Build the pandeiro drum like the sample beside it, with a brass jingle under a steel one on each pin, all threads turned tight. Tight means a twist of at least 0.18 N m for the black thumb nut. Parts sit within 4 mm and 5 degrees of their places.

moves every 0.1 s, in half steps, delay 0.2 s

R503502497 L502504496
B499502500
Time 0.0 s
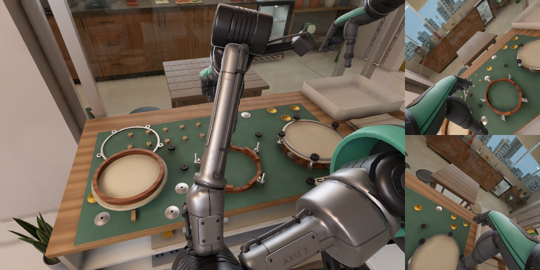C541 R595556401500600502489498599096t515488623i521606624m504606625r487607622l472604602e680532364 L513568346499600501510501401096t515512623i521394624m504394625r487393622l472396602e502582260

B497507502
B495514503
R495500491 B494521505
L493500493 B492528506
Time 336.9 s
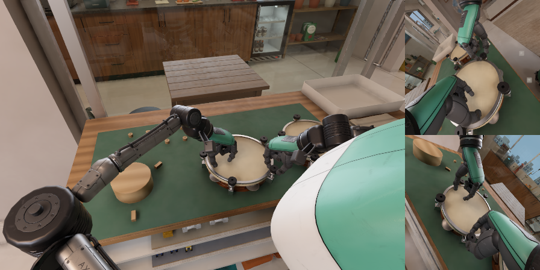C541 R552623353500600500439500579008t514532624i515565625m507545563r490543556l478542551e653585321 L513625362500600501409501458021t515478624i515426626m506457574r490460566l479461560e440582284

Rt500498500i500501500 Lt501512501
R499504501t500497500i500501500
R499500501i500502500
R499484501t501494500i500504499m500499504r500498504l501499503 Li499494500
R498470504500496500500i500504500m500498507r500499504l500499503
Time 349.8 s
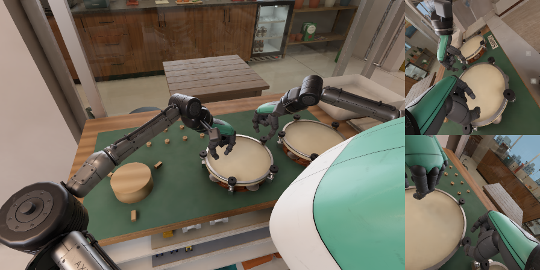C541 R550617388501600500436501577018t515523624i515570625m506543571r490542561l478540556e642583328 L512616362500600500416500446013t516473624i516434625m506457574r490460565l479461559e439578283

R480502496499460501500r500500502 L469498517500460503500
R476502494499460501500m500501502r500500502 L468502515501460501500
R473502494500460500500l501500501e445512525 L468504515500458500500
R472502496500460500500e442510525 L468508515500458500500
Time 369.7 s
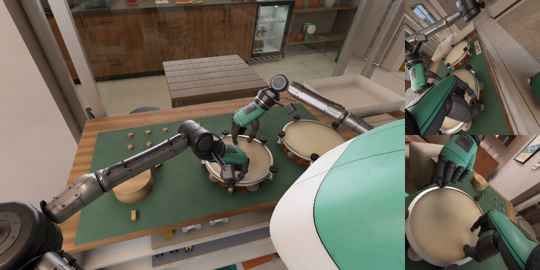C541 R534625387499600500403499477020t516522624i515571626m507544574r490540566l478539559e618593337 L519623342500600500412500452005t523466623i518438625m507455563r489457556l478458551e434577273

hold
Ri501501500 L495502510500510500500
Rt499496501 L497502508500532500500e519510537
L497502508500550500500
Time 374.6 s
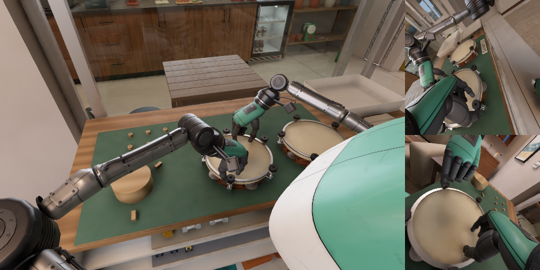C541 R535625387500600499403500477022t515521625i515572625m507544574r490541566l478539559e618592337 L518618344500600500421500439019t515477625i515430626m506457574r490460566l478461560e434573272

L500500500501476501500
Ri500501501 L500500500500460500500
L500502497500430500500
L500502497500406500500e533464537
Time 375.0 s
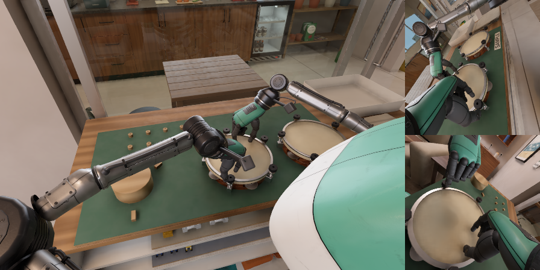C541 R535625387500600499403500477021t515521624i515572625m507544574r490541566l478539559e618592337 L518618344500600500436500423019t515477625i515430626m506457574r490460566l478461560e435570271

L502502496501396501500
Ri500502500 L501500499501414501500
L503500497501452501500
L501500499e518494524
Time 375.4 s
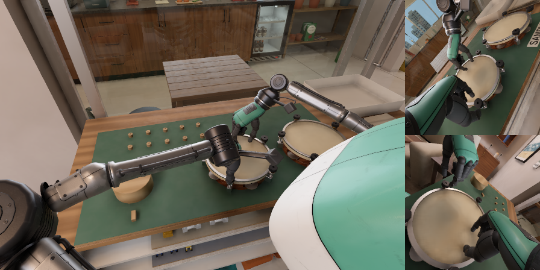C541 R535625387500600499403500477021t515522625i515572626m507544574r490541566l478539559e618592337 L517618344500600501494501400019t515477625i515430626m506457574r490460566l478461560e441561277

Rt500499500
hold
hold
Ri501502501
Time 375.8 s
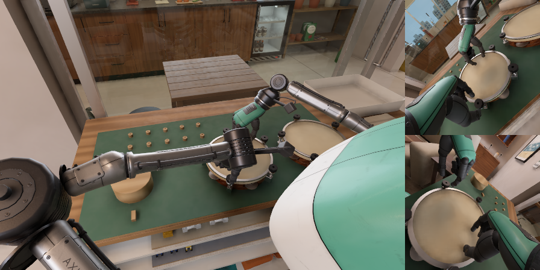C541 R535625387500600499403500477021t515522624i515572625m507544574r490541566l478539559e618592337 L518618344500600501506501400019t515477625i515430626m506457574r490460566l478461560e443559278

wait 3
R502516493 L503500497
R502522493
R502526493
R503530495i500503501 L501502499499500499500
R503532495
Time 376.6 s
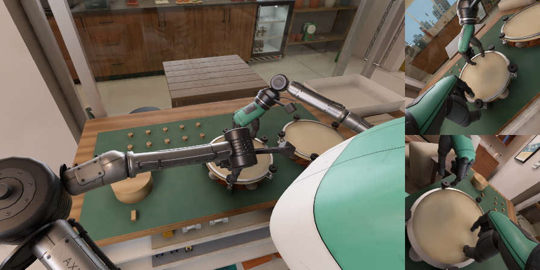C541 R535625388500600500403500477021t515521624i515572625m507544574r490541566l478539559e619592337 L518618344499600501506501400019t515477625i515430626m506457574r490460566l478461560e443559278

hold
Rt500501500
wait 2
R502534496i500504500 L500520503499498501500t500494500i500506500
L500536506499496501500
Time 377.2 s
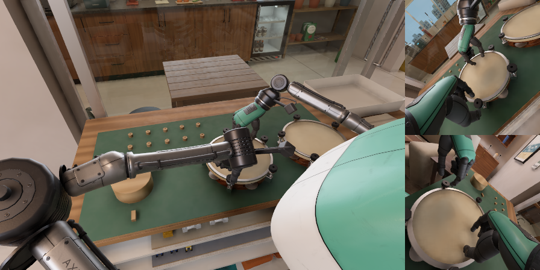C541 R535625387499600500403499477021t515521624i515572625m507544574r490541566l478539559e619593337 L518618344500600500506500400019t515477625i515430626m506457574r490460566l478461560e443560278

R502536496 L500532506t500494500i500506500
Lt500495500i500501500
Lt500496499i500505499
Ri500504502 Lt501491497i501510497m500500498r500499498l501500498
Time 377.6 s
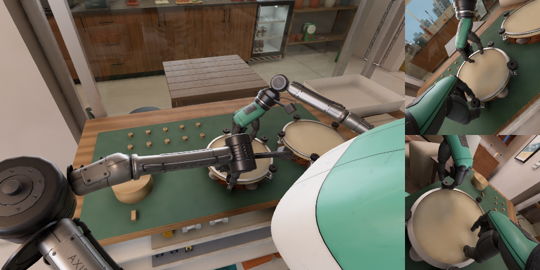C541 R535625387500600500403500477022t515521624i515572625m507544574r490541566l478539559e618593337 L518622344499600500508500400012t515472625i515434626m506457574r490460566l478461560e444561280

Lt501487496i502515496m500500497r500500497
Li502514496m500500497l501499497
Lt501486496m500500497r500500497
L501504501t501490498i502509498m500500497r500500497l501500497
Rt501502501i501505501 L501504501499502499500t500492498i501508498m500500497r500500497l500500498
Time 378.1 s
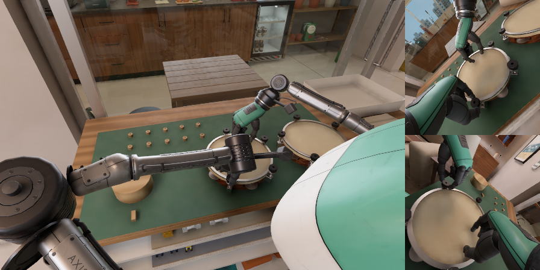C541 R535625387499600500403499477022t515521624i515571625m507544574r490541566l478539559e618593337 L518622345499600500508500400010t515471624i515436626m506457571r490460563l479460557e444561280

L501504501499520499500t501489497i502511497m500500497r500500497l500500498
L501504501500538497500t501485496i502515495m500500497r500500497l500500498
Ri500505501 L500504500500550497500m500500497l500499498
L499504501500550497500m500500497r500499498l500499498e484524488
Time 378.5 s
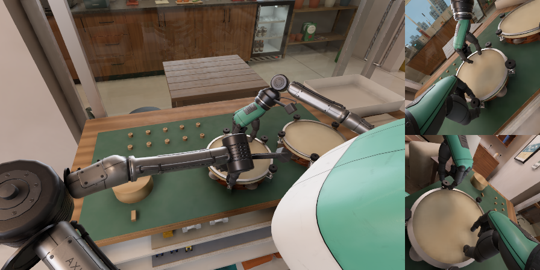C541 R535625388500600500403500477021t515522625i515572625m507544574r490541566l478539559e618593337 L518622345500600500500500400011t515472624i515436626m507456567r490460560l479460554e443562279

L500502503500532500500t500485495i503516495l500499498
R503536495 L501502501500514500500m500499498r499499499
Rt500501500 Lt497483494i503518494r499499499l500499499
Lt497480494i503520493
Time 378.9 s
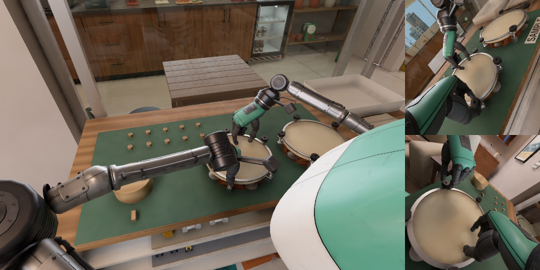C541 R535625387500600500403500477021t515521625i515572625m507544574r490541566l478539559e618593337 L518622345500600500472500404009t518470624i515436625m507456564r490459557l478459552e438565274

Lt497478492i504523491r500499499
Rt501501499i500506501 L501502501500514500500t498476491i505525490r500499499
L501504501499540499500t498476491
L501502501499546499500r500499499
L497502505500528500500t500476491i494518492
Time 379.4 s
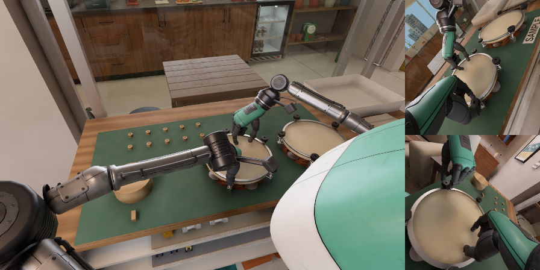C541 R535625387500600500403500477021t515521624i515572625m507544574r490541566l478539559e619593337 L518622345500600500466500406008t518470624i522438625m507455563r490458556l478458551e437567273

Lt502478492i493511495
Ri501505501
R500536494 Li498512494
R502538493i502504501 Lt506478492
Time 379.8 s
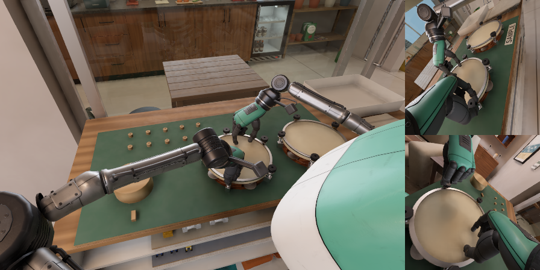C541 R535625388499600500403499477021t515522624i514573625m507544574r490541566l478539559e619593337 L518623344500600500450500413001t511468623i520448622m507455563r490457556l478458551e436569272

Rt500499501 L495500510t506480493i501510495r500500501
Ri502503501 L495500507500500500500t499497499i499494502m500501503r500501502l500501501
Ri502502501 L495494507t498511502i498481505m500501507r500502506l501502505
L498482507t497516503i496476506m500502508r500503507l501502508
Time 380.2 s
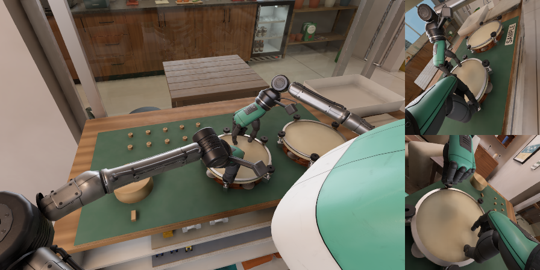C541 R535625387499600500403499477022t515522624i515575625m507544574r490541566l478539559e619593337 L518622344500600500450500413000t517460622i518454620m507455563r490457556l478458551e436569272

R503538497i501501501 L497476508500486500500t497517503i496476505m500500507r500501507
Ri501500501 L497488505499458501500t499510501i498486502m499500505
L498498504499434501500t500503500i500497500m500500502r500500502
Ri501500500 L500502506500424500500m500500501r500500501e544464546
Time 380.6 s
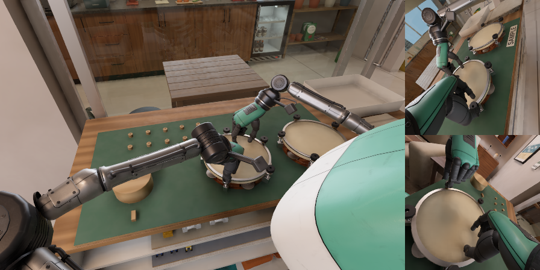C541 R534625387499600500403499477022t515522624i516574626m507544574r490541566l478539559e619593337 L518619345501600500455500411018t515476625i515430626m507457572r490460564l479461559e436567272

Rt501500500 L500502506500436500500t500499500i500502500r500500501
Ri500499500 L500502503501464501500
Li500501500
Ri500498501 L500502503500498500500
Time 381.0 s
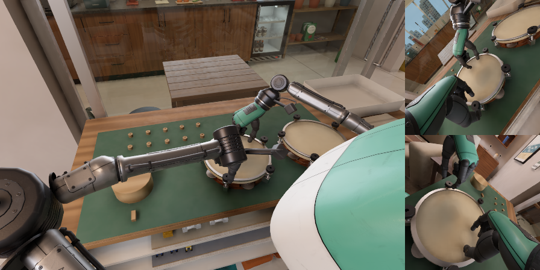C541 R534625387499600500403499477022t515522624i516575626m507544574r490541566l478539559e618593337 L517618345500600500496501400020t515477624i515429626m507457574r490460566l479460559e441560276

Rt502499501i500497500
hold
L494504502497498500500
Ri500497500 L486506502497496500500t500498500i500503500
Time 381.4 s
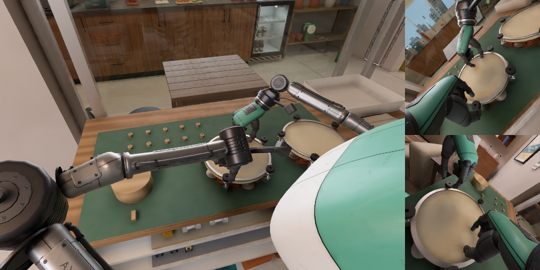C541 R534625387499600500403499477023t514521624i515574625m507544574r490541566l478539559e618593337 L517618345500600501502501400019t515477624i515429626m507457574r490460566l479460559e442560277

L486520502t500495500i500506500
L494534502
Rt503500501i501496501 L501530501t500495500i500506500
Lt500496500
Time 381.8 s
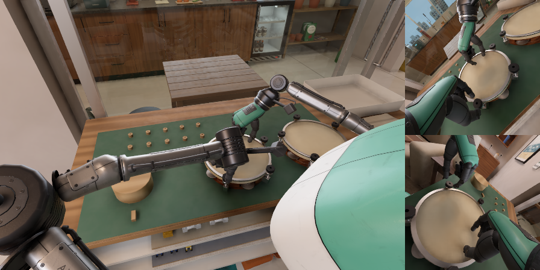C541 R534625387500600500403500477023t514521625i515574625m507544574r490541566l478539559e618593337 L515621346500600500504500400013t515473624i515434626m507457574r490460566l479460559e441561277

Ri500496500 L501506501t500496499i500505499
Rt503501500 Lt501492498i501509497m500500498r500500498l500500498
L501506501t501488496i502514495m500500497r500500497
Li502513496m500500497l501500497
Ri500496500 Lt501489497i502512497m500500497r500500497
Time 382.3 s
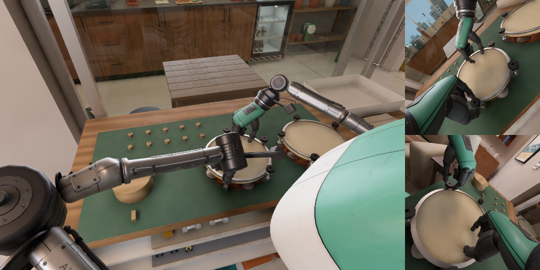C541 R534625387500600500403500476023t514521625i515573626m507544574r490541566l478539559e618593337 L515622346500600500504500400010t515471624i515436625m507457572r490460564l479460558e441562277

L501504501497510500500t502483495i503518494m500500497r500500497l501500498
Ri501495500 L501504501499528499500t503474491i505526490m500500497l500500498
Rt504502500 L503504503499544499500m500500497r500500497l500500498
L504504502499552499500i502527489m500500497l500500498e485528495
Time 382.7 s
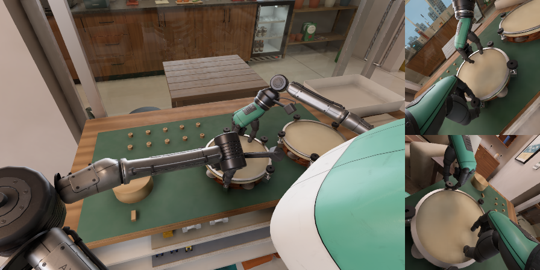C541 R534625387500600500403500476023t514521625i515573626m507544574r490541566l478539559e618593337 L515622346500600499496499400009t515471624i518436626m507457569r490460561l479460555e440563276

L503502503500544500500t503475491m500500497r500499497l500499498
Rt504502499i501495499 L498502504501524499500t505475491m500500497l500499498
hold
Lt506474490m500499498r499499499l500499498
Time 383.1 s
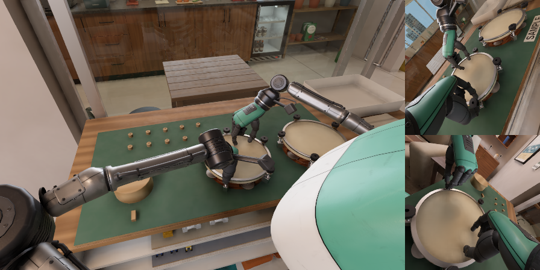C541 R534625387499600500403499477022t515521625i515574626m507544574r490541566l478539559e618593337 L516622345500600499469499405006t514469624i523441625m507457565r490460558l479460553e437566273

Rt504502500
Ri500493500 L497504505499502501500
L497504505499518501500t507474490m500499500r500499499
Rt504503501 L497504505500536500500
L497504505500548500500
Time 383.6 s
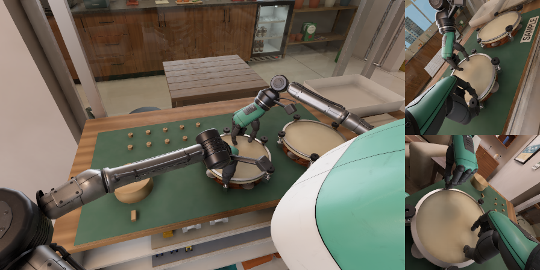C541 R534625387499600500403499476023t515521624i515574625m507544574r490541566l478539559e618593337 L516622345500600499466500406006t515469624i523440625m507456563r490459557l478459551e436567272

Ri501493500 L498504504500548500500e502522517
L498502504500534500500
hold
Ri501493499
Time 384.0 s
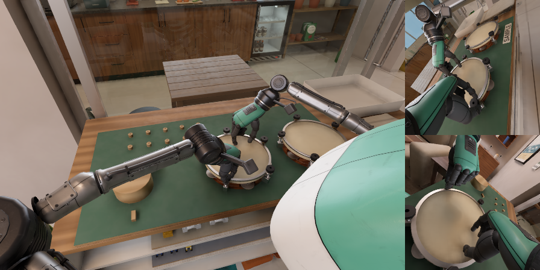C541 R534625387499600500403499476022t516521625i515573626m507543574r490541566l478539559e618593337 L516622345500600500438499421006t521469624i522440625m507455563r490458556l478458551e434571271

Rt502502500
Ri502492499
L500504503499508499500
L500504503499528499500
Rt501502500i501492499 L500504503499544499500
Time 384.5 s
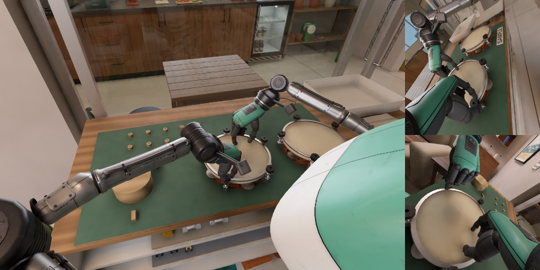C541 R534625387499600500403499477022t516521625i515573626m507544574r490541566l478539559e618593337 L516622345500600500434500425006t522469624i522440625m507455563r490458556l478458551e434571271

L500504503500552500500e513520536
L501504501500544500500t499476490r500499499
Rt500503500 L500502500500526500500
Ri501492498
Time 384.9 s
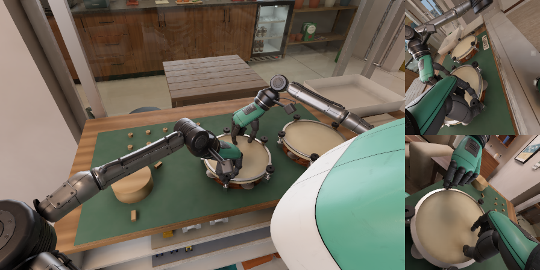C541 R534625387499600500403499477022t516521625i515573626m507544574r490541566l478539559e618592336 L516622346500600500414500448005t526468624i522440625m507455563r490458556l478458551e434574273

Lt495478491
Rt500502500i501492499 L498502507t498477491i499523489
Lt499477491i498519491
Ri500500501
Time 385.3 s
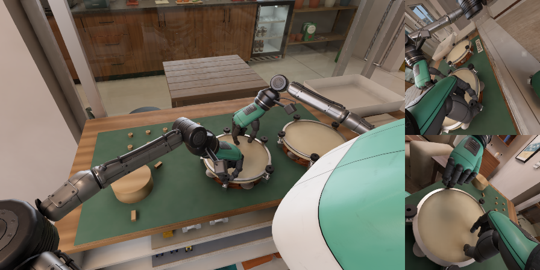C541 R535625387501600500403501477016t515524624i516567624m507544574r490541566l478539559e618592336 L516623345500600500412500452000t522465623i522446623m507455563r490457556l478458551e434575273

Rt499499501i500501501 L498502504500500500500t496488495i503514493
Ri500502501 L497502503500516500500i502515493
Rt499498501i500504501 L499502501499536501500t490509505i497489504m499502511r500503510l501502509
Ri500505501 L498504504499542501500t491507505
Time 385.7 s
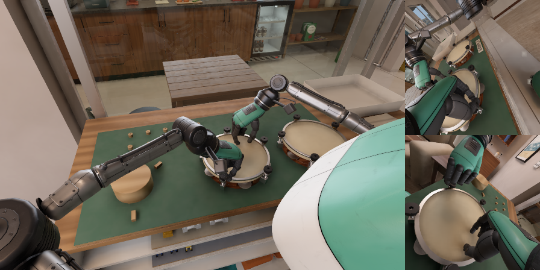C541 R535625387501600500403501477016t516524624i515566624m507544574r490541566l478539559e618592336 L516622345500600500410500455000t524454619i517450622m507455563r490457556l478458551e434575273

Rt499497501i500506502 L500504506499526499500t491505504
Rt499496501i500507502 Lt493501502m500499503r500500503
Rt499495501i500508502 L497506505t494501500i501504499
Rt498495501i500509502 L499506501t495491496i503515495m500500498r500499499l500500499
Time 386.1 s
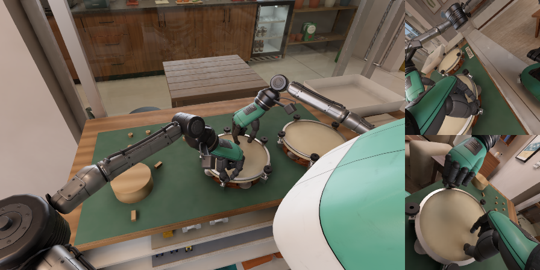C541 R535625387501600500403501477015t516524624i516566625m507544574r490541566l478539559e618592336 L516622345501600500404500473000t522457624i515440626m506457574r490460566l479461559e436577276

Rt498494501i500510502 Lt496482491i504524490m500500497r500500497l500500497
Rt498493501i500511502 Lt497478490i504524489m500500497r500500497
Ri499513502 Lt498479490i503522489m500500497r500500497l501500497
Rt497492500i499514501 Lt498480490m500500497r500500497l501500498
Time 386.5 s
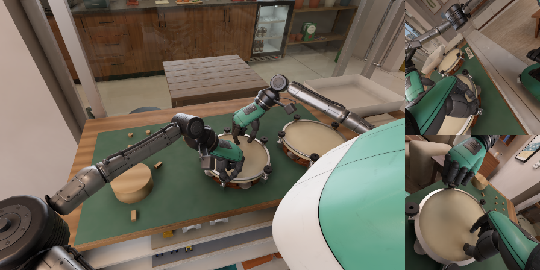C541 R535625387500600500403500477016t516524624i516567625m507544574r490541566l478539559e618592336 L516622345501600500404500473000t521455623i519446624m506457572r490460564l479460558e436577276

Ri499515501 Lt497482490i503520490l500500498
Rt497491501i499516502 Lt496494495i502509495m501500500r499500500l501500500
Rt497490501i499517502 L500502503t495514500i500491500m500500502r500500502l500500502
Ri499517502 Lt494526502i498480502m500499504
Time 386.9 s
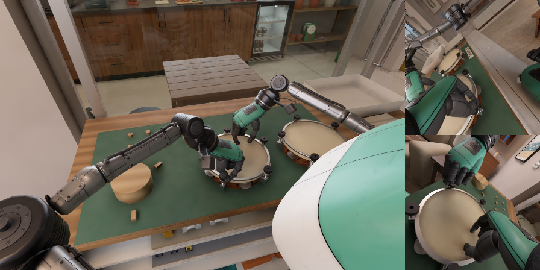C541 R535625387500600500403500477016t516524623i516567624m507544574r490541566l478539559e618592336 L516622345501600500404500473000t521454622i517446624m506456569r490460561l479460555e436577276

R500532497t497487501i499520501 Lt495526503i498480503m500500502r500500502
R500514497t497487501i499520501 Lt494524503i498486502m500500502r500500502l500500502
R500496497t499496501i499508501 L494504505t492521502m500500502r500500502
R500486497t501509499i500493500m500500499r500500499l500500499 L497494503t495509500i500499500r500500502l500500502
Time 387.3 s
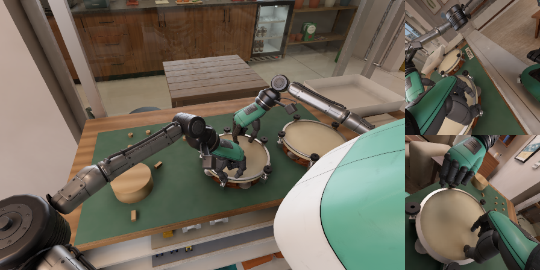C541 R535625387500600500403500477027t514517624i515575625m507544574r490541566l478539559e618592336 L516622345500600500404500473022t518478624i515426626m507456572r490460564l479461557e436577276

R499478496t503523497i502477497m500500497r500500497l501500497 L500486497t499498500m500500501r500500502
R502474493t503528493i503471493 L502488493t502494500
R502480493t502520495m500500497r500500497 Lt502494500i500501499
R502490496t499487503i498513503m500500502r500500502l500500502
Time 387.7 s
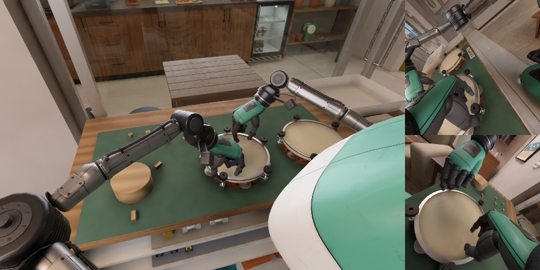C541 R535622388501600499403501477009t515529623i516564624m507544572r490540564l479539558e618591337 L516620346501600500404500473029t514484624i515425626m507456574r490460566l479461559e436577276

Rl500500502 Lt500498500i500501499
Ri498517504 Li500501500
Rm500500502r500500501l500500501
Rt500498500l500500501 Li500501500
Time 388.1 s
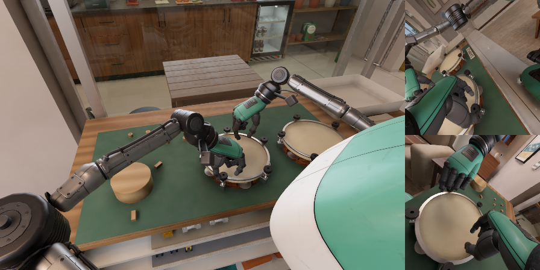C541 R535620387501600499403501477019t515523625i515571625m507544573r490540565l479539559e617590337 L516620345500600500404500473023t515480624i515427625m507456574r490460566l479461559e436576276

hold
hold
R502480496500508500500t500496500i500504500 L501478499500492500500t500506500i500494500
R504454496500518500500t500493500i500507500 L499450499500484500500
R519428497501528501500e496466498 L484424503500474500500
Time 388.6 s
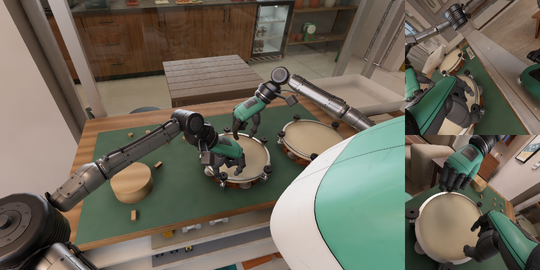C541 R535619387501600499403501477022t515521625i515573625m507543574r490540566l479539559e617589337 L516620345500600499404500473023t515479624i515427625m507456574r490460566l479461559e436576276

R536424495501534501500e510466496 L468420509500466500500i500498500e507472499
R555438499501538501500 L449434518500462500500
R566460502500540500500 L438456523501460501500t500501500
R576480504500540500500 L423480528499460501500
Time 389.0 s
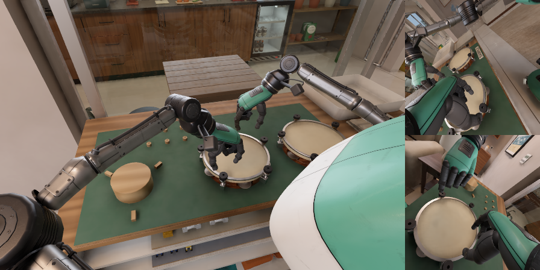C541 R538607388501600499400501493031t515515625i515579625m507543574r490540566l479539559e622584335 L513607347501600499409500458031t515485624i515421625m507456574r490460566l479461559e435572273

R583488503500538500500 L416488532499462501500
R595494504500538500500 L406496536500462500500e500506503
R600498504500538500500 L402498537501462501500e501502504
R596502506500538500500 L405500534501460501500
